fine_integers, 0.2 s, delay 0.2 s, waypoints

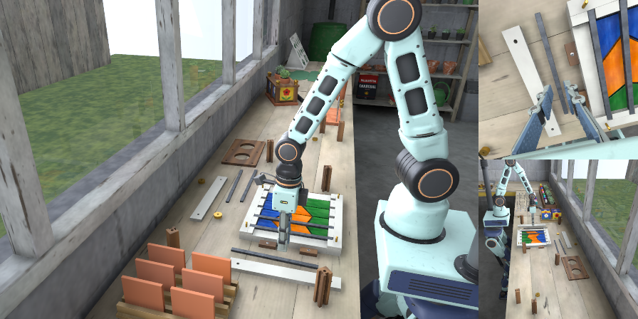R 337 12 70, 0 -1 -100, -3 -100 1, 26. Base. Camera 246 835 708, 23 -87 -43, -96 -26 1
33654,1205,7031,31331,-491,-38,2567,0,0,0

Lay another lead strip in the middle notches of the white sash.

33555,1400,5649,31432,-504,14,2567,12,24,0
